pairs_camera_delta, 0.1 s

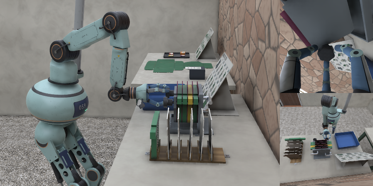R 131 2 1850, 99 1 -11, 10 28 95, 52, tips 0 -34 147, 29 17 147, -29 17 147. Base. Camera 1429, -1 -96 -26

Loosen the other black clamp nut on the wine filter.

position x=+0 y=+0 z=+0 rotation rx=+28.2 ry=-0.1 rz=-3.0 grip=+1 thumb thumb_x=+0 thumb_y=+0 thumb_z=+0 index index_x=+0 index_y=+0 index_z=+0 middle middle_x=-1 middle_y=+0 middle_z=+0
